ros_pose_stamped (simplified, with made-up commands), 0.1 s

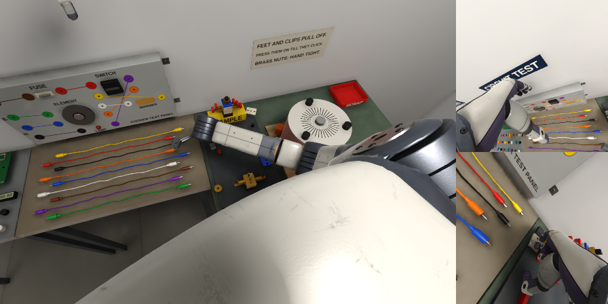R 533 -239 800, -12 -19 -97, 97 -22 -8, 34, tips 15 13 110, 15 82 111, 6 43 74, -10 40 66, -21 39 60. L 624 -35 1322, 0 0 -100, -100 0 0, 96, tips 15 12 123, 21 -106 124, 4 -106 125, -13 -107 122, -28 -104 102. Base. Head -34 60. Camera 105 -37 1522, 41 -28 -87, -56 -83 0
right_pose: {position: {x: 0.5335, y: -0.2389, z: 0.7999}, orientation: {x: 0.773, y: 0.624, z: -0.107, w: 0.035}}
right_gripper: {position: 0.0345}
right_thumb: {thumb_x: 0.0152, thumb_y: 0.0129, thumb_z: 0.1103}
right_index: {index_x: 0.0150, index_y: 0.0815, index_z: 0.1109}
right_middle: {middle_x: 0.0065, middle_y: 0.0431, middle_z: 0.0738}
right_ring: {ring_x: -0.0100, ring_y: 0.0399, ring_z: 0.0661}
right_little: {little_x: -0.0212, little_y: 0.0390, little_z: 0.0598}
left_pose: {position: {x: 0.6239, y: -0.0351, z: 1.3216}, orientation: {x: 0.707, y: -0.707, z: 0.000, w: 0.000}}
left_gripper: {position: 0.0960}
left_thumb: {thumb_x: 0.0151, thumb_y: 0.0120, thumb_z: 0.1231}
left_index: {index_x: 0.0211, index_y: -0.1057, index_z: 0.1242}
left_middle: {middle_x: 0.0040, middle_y: -0.1062, middle_z: 0.1253}
left_ring: {ring_x: -0.0125, ring_y: -0.1069, ring_z: 0.1215}
left_little: {little_x: -0.0281, little_y: -0.1044, little_z: 0.1022}
base: {forward: 0.0000, left: 0.0000, turn_left: 0.000}
head: {pan: -0.594, tilt: 1.052}

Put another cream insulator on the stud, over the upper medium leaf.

right_pose: {position: {x: 0.5237, y: -0.2372, z: 0.7989}, orientation: {x: 0.773, y: 0.624, z: -0.108, w: 0.034}}
right_gripper: {position: 0.0341}
right_thumb: {thumb_x: 0.0151, thumb_y: 0.0129, thumb_z: 0.1103}
right_index: {index_x: 0.0149, index_y: 0.0799, index_z: 0.1110}
right_middle: {middle_x: 0.0065, middle_y: 0.0439, middle_z: 0.0731}
right_little: {little_x: -0.0208, little_y: 0.0390, little_z: 0.0598}
left_pose: {position: {x: 0.6238, y: -0.0352, z: 1.3216}, orientation: {x: 0.707, y: -0.707, z: 0.000, w: 0.000}}
head: {pan: -0.596, tilt: 1.050}
